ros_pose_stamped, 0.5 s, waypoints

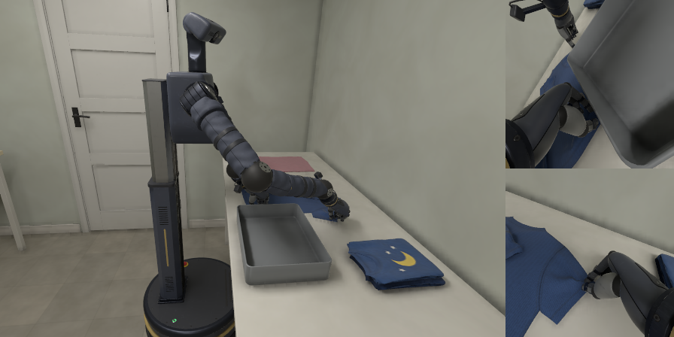R 617 -219 16, 0 38 -93, 100 1 0, 0, tips 16 39 126, 16 52 126, 6 45 63, -10 43 56, -22 42 50. L 304 -147 16, 2 17 -99, -99 14 0, 5, tips 14 -31 124, 16 -60 125, 6 -44 74, -10 -40 66, -21 -39 59. Base. Camera 135 -1159 592, 12 93 -35, 99 -12 4
right_pose: {position: {x: 0.6169, y: -0.2186, z: 0.0157}, orientation: {x: -0.692, y: -0.696, z: -0.137, w: 0.135}}
right_gripper: {position: 0.0000}
right_thumb: {thumb_x: 0.0160, thumb_y: 0.0388, thumb_z: 0.1255}
right_index: {index_x: 0.0164, index_y: 0.0523, index_z: 0.1259}
right_middle: {middle_x: 0.0063, middle_y: 0.0448, middle_z: 0.0628}
right_ring: {ring_x: -0.0099, ring_y: 0.0434, ring_z: 0.0560}
right_little: {little_x: -0.0224, little_y: 0.0416, little_z: 0.0503}
left_pose: {position: {x: 0.3045, y: -0.1468, z: 0.0158}, orientation: {x: -0.654, y: 0.751, z: 0.056, w: 0.064}}
left_gripper: {position: 0.0053}
left_thumb: {thumb_x: 0.0144, thumb_y: -0.0313, thumb_z: 0.1243}
left_index: {index_x: 0.0160, index_y: -0.0596, index_z: 0.1252}
left_middle: {middle_x: 0.0061, middle_y: -0.0436, middle_z: 0.0738}
left_ring: {ring_x: -0.0098, ring_y: -0.0404, ring_z: 0.0657}
left_little: {little_x: -0.0212, little_y: -0.0392, little_z: 0.0592}
base: {forward: 0.0000, left: 0.0000, turn_left: 0.000}

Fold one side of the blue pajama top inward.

right_pose: {position: {x: 0.6173, y: -0.2188, z: 0.0145}, orientation: {x: -0.692, y: -0.696, z: -0.137, w: 0.135}}
right_thumb: {thumb_x: 0.0190, thumb_y: 0.0746, thumb_z: 0.1076}
right_index: {index_x: 0.0235, index_y: 0.0200, index_z: 0.1078}
right_middle: {middle_x: 0.0063, middle_y: 0.0448, middle_z: 0.0629}
right_ring: {ring_x: -0.0100, ring_y: 0.0434, ring_z: 0.0560}
right_little: {little_x: -0.0217, little_y: 0.0422, little_z: 0.0506}
left_pose: {position: {x: 0.3082, y: -0.1472, z: 0.0137}, orientation: {x: -0.654, y: 0.751, z: 0.057, w: 0.065}}
left_gripper: {position: 0.0000}
left_thumb: {thumb_x: 0.0154, thumb_y: -0.0393, thumb_z: 0.1244}
left_index: {index_x: 0.0171, index_y: -0.0521, index_z: 0.1253}
left_middle: {middle_x: 0.0060, middle_y: -0.0437, middle_z: 0.0739}
left_ring: {ring_x: -0.0098, ring_y: -0.0405, ring_z: 0.0658}
left_little: {little_x: -0.0209, little_y: -0.0394, little_z: 0.0590}
